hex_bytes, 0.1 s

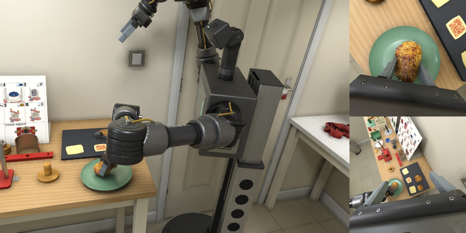R -166 264 1115, -62 78 -4, -10 -2 99, 110. L -180 740 906, -33 93 16, 45 0 89, 54. Base. Camera 778, 5 47 88, 99 -11 0

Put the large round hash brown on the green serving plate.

8008008008008008000007F5801825800800800817800800800
